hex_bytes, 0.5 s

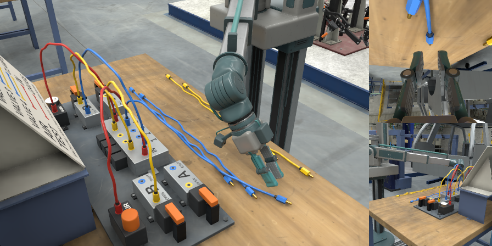R 189 567 623, 48 81 -33, 56 0 83, 22. Camera 633, -2 55 83, 100 3 0

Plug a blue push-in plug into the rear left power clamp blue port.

8A97FA9CE83842C83CC7E
